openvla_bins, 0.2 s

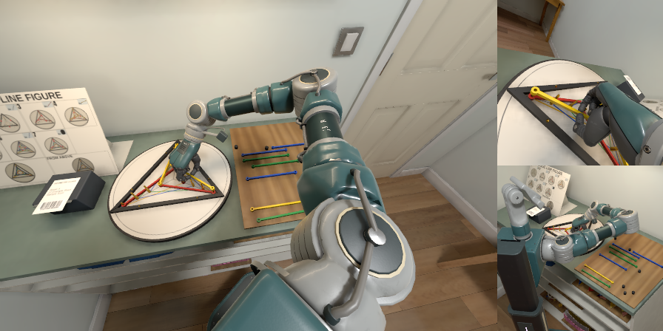R -204 42 582, -5 70 71, -60 54 -58, 0, tips 17 37 106, 19 53 108, 7 44 66, -9 40 59, -21 38 54. Base. Head -45 51. Camera 519, 0 -62 -78

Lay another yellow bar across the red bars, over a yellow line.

128 130 131 128 128 128 0 128 128 128 128 128 128 128 128 128 128 128 128 128 128 128 128 128 128 128 128
